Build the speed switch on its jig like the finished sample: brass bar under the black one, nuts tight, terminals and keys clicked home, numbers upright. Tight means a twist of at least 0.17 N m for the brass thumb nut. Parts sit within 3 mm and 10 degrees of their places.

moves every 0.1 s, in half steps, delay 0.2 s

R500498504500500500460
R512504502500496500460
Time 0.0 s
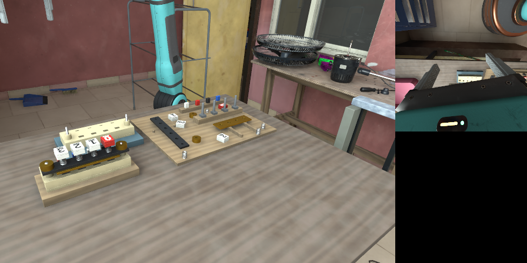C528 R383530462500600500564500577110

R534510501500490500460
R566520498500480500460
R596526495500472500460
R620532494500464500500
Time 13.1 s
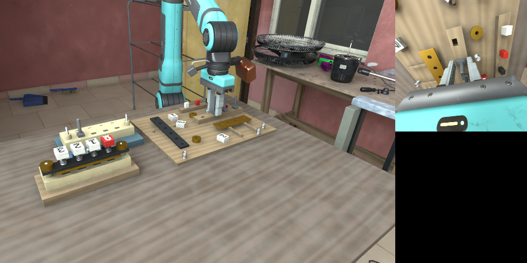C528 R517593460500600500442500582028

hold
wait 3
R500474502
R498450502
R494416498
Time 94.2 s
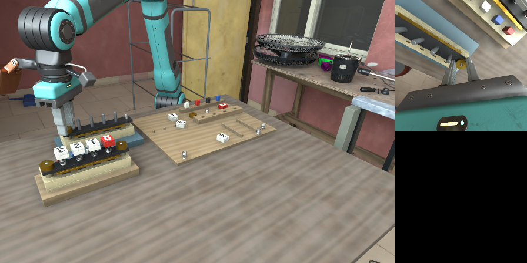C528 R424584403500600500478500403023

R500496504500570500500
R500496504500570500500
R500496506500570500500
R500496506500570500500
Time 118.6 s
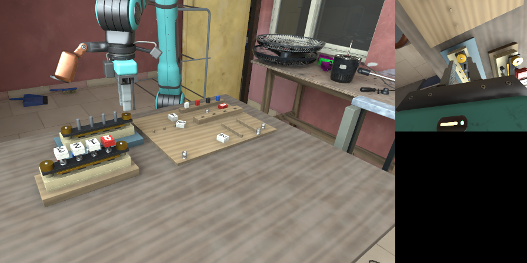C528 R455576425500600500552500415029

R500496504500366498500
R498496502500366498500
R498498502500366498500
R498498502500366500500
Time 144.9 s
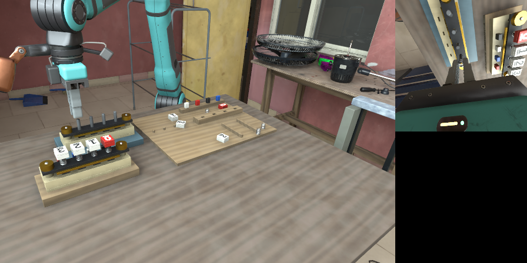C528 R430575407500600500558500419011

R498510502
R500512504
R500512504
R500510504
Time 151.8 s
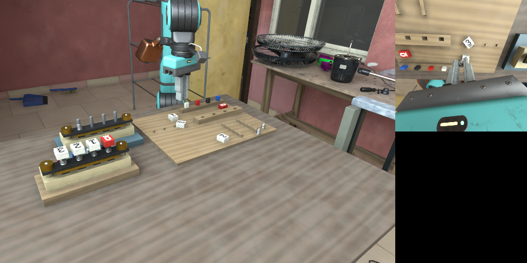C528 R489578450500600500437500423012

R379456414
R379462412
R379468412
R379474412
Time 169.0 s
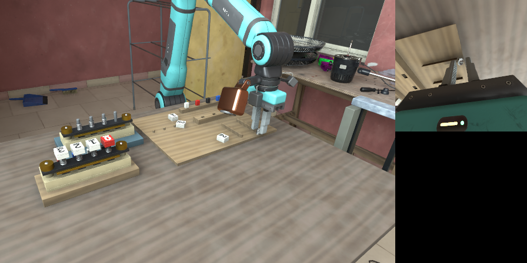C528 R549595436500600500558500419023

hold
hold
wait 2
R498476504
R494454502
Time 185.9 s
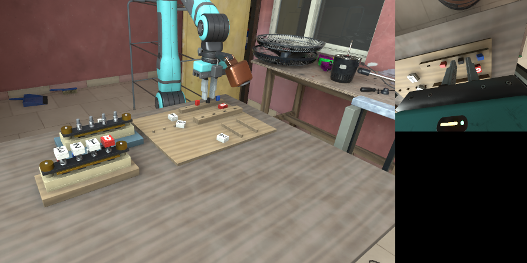C528 R513591485499600500582500558022

hold
R498498500500498500478
hold
hold
hold
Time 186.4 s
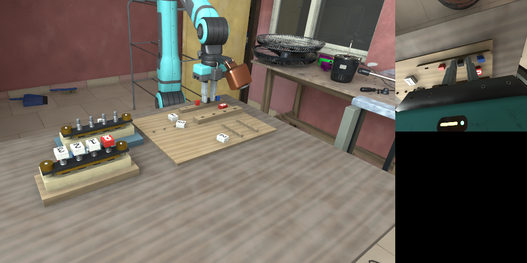C528 R513593485500600500582500558022

hold
hold
hold
hold
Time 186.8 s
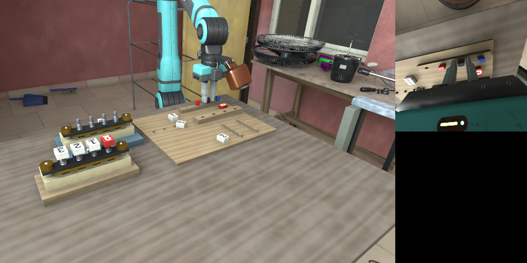C528 R513593485500600500581500558013

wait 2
R500474502
R498448500
R484418488
R463408471
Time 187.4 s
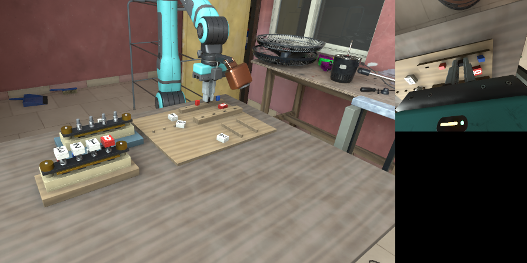C528 R513591485500600500581500558012

R432412444
R408428425
R389448409
R383462404
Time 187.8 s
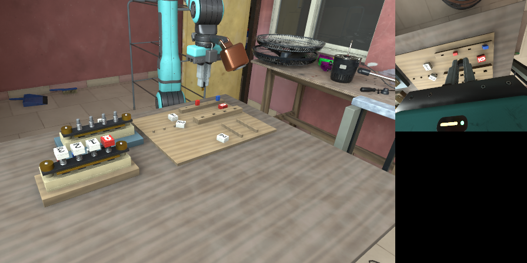C528 R505576478500600500581500559012

R381472402
R381480402
R379488402
R379494402
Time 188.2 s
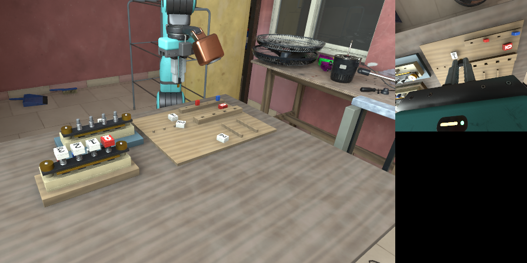C528 R485569461501600501581499558012

R379502402
R381510404
R387522407
R397532415
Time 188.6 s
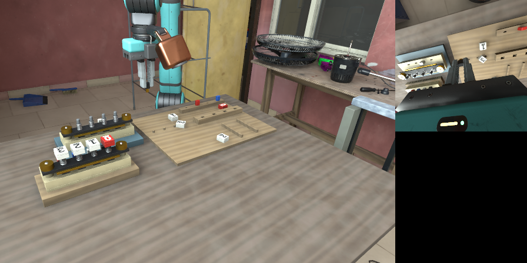C528 R464568443501600501581499558012

R422546436
R447556458
R475556481
R490546494
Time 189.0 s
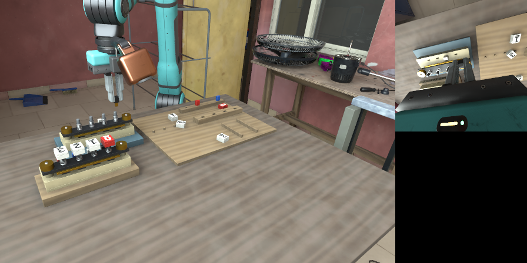C528 R447575429500600501581499558012

R498526500
R500510504
hold
hold
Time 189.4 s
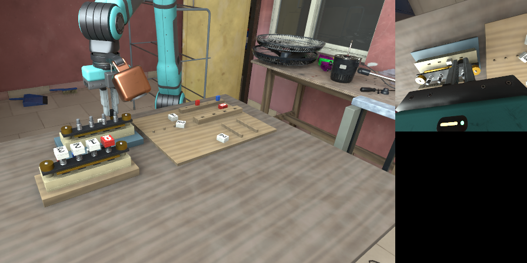C528 R445582427500600500581500558012

hold
R500498502
R500502502
R500504502
R500508502
R500510502
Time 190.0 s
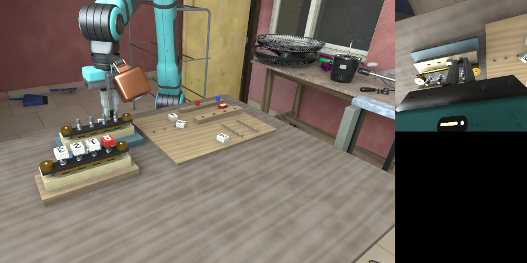C528 R445583427500600500581500558012

R500512502
R500510502
R500508502
hold
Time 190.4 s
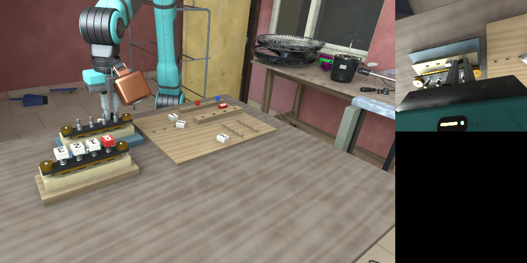C528 R445585427500600500581500558012

hold
hold
R500510502
R500524502
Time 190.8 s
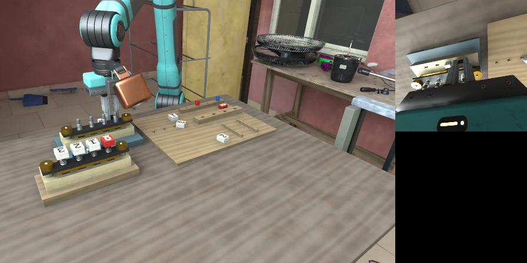C528 R445586427500600500581500558012

R500532502
R500538502
R500540502
R500536502
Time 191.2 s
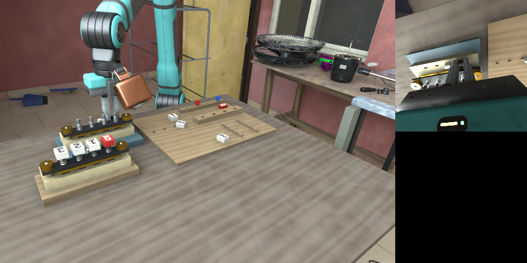C528 R445587427500600499581501558012

R500522502
R500506502
R500498502
R500494502
R500492502
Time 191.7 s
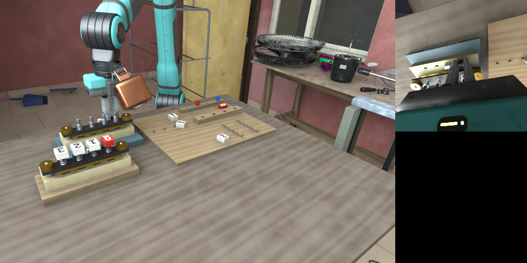C528 R445587427500600500581500558012

hold
hold
R500496504
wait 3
R500496502500500500500
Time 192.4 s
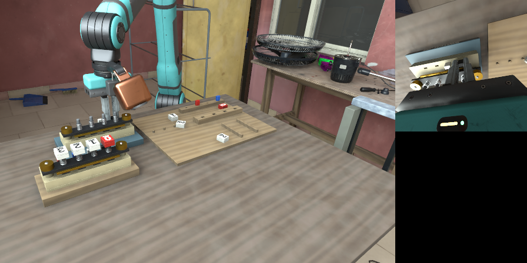C528 R445587427500600500581500558012

hold
hold
hold
R500496502500500500510
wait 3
R500492504
R502472506
R510448512
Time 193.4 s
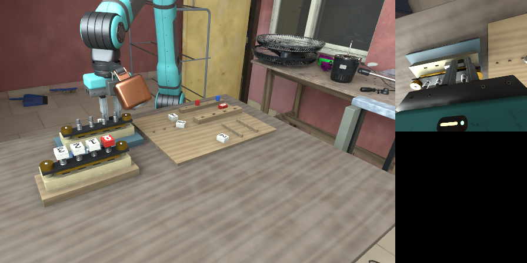C528 R445587427500600500581500558022

R533432531
R562432554
R588446579
R605464593
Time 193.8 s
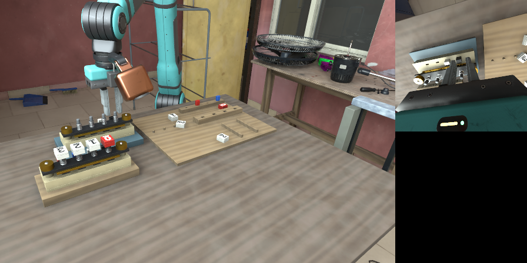C528 R447581429500600500581500558022

R611482601
R613494603
R615504602
R615512602
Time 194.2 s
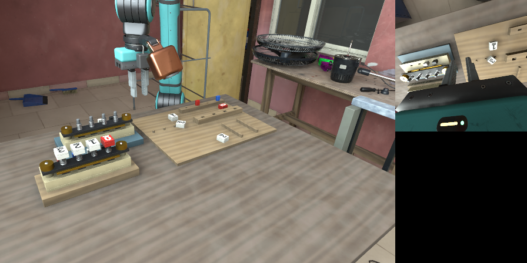C528 R464573444499600500581501559022

R615522600
R611530599
R603540591
R591548581
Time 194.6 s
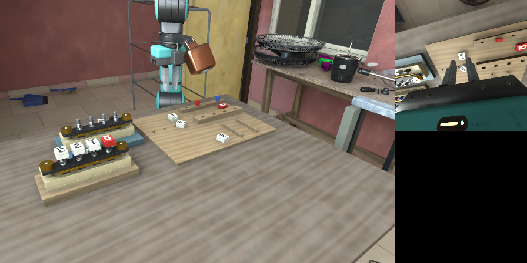C528 R485575462499600500581501558022

R566558560
R543564539
R521558517
R508546508
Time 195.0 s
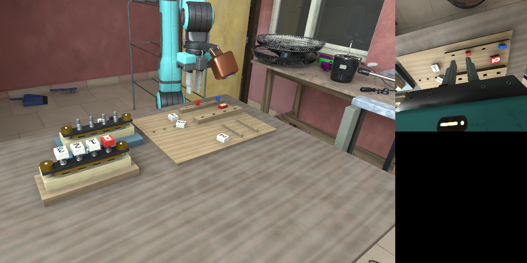C528 R501583476499600500581501559022

hold
R498510502
hold
hold
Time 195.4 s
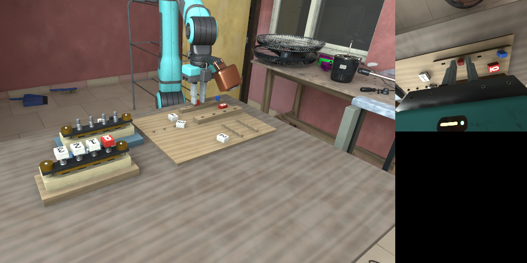C528 R504593478499600500581500558022

hold
R500498502500500500478
hold
hold
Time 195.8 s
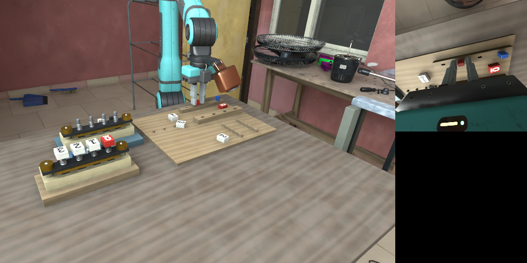C528 R504593478500600500581500558022

hold
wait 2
R500474502
R496450500
R482420489
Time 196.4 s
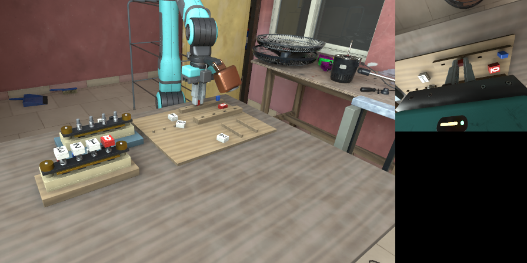C528 R504593478500600500581500558012

R463408471
R434414446
R410430427
R391450413
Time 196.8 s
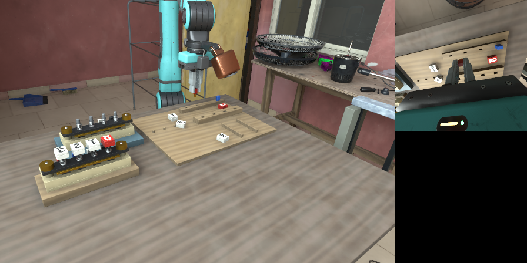C528 R500580475500600500581500558012

R383462408
R381472406
R381480404
R381486404
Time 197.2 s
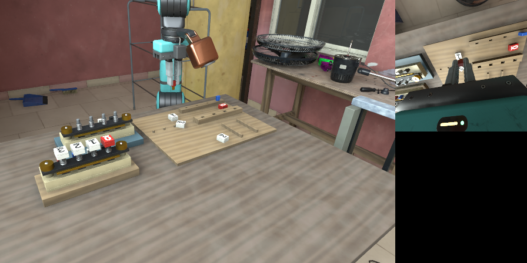C528 R481570460500600500581499558012

R381490404
R381494406
R381500406
R381506406
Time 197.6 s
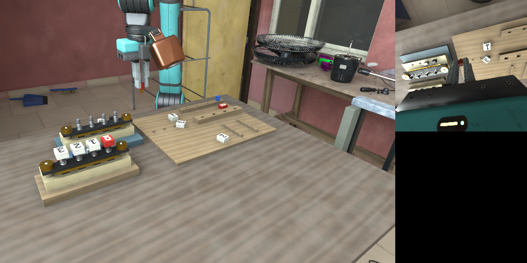C528 R460568442500600501581499558012

R381514406
R387522409
R399532419
R424544440
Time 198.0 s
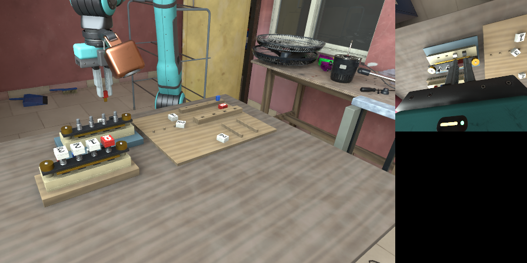C528 R439569425500600500581500558012

R451554462498500500500
R475552483
R490542494
R498524500
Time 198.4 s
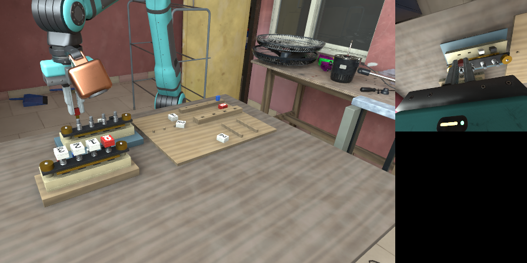C528 R426578414500600500581500558012

R500510502
hold
hold
hold
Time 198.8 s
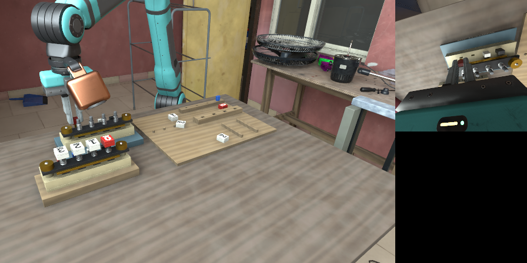C528 R426583414500600500581500558012

R500500502
R500504502
R500508502
R500508502
R500510502
R500510502
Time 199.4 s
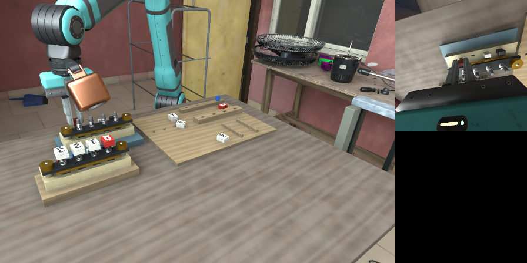C528 R426584413500600500581500558012

R500510504
R500506502
hold
hold
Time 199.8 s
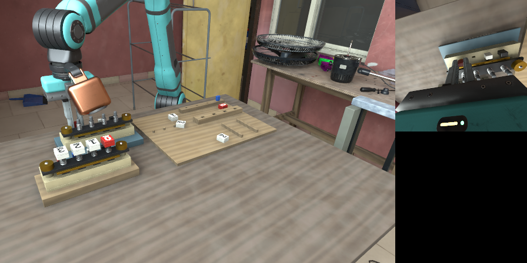C528 R426586413500600500581500558012

R500498502
R500510502
R500524502
R500532502
R500538502
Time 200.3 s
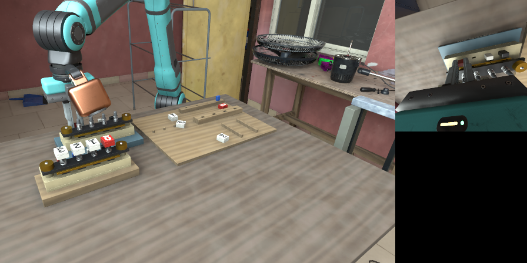C528 R426587413500600500581500558012

R500540502
R500536502
R500522502
R500506502
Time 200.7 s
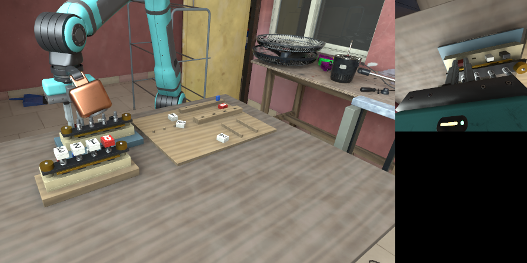C528 R426587414500600499581501558012

R500498502
R500494502
R500492502
hold
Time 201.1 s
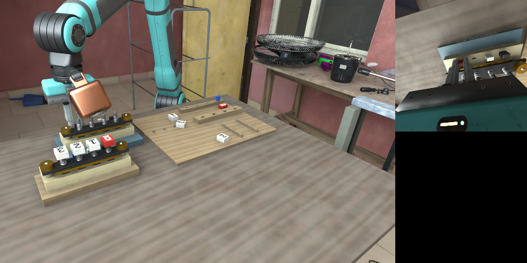C528 R426587414500600500581500558012

hold
R500496504
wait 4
R500496502
hold
hold
R500496502498500500510
hold
hold
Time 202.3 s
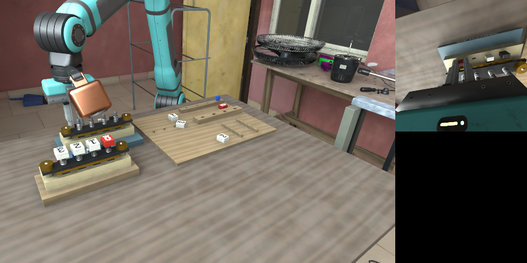C528 R426587414500600500581500558012

hold
R500492502
R500470504502500500500
R508446510
R535434531
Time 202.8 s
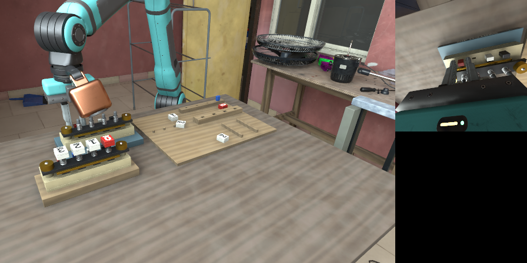C528 R426587413500600499581501558022

R568438556
R597452581
R611466593
R619480598
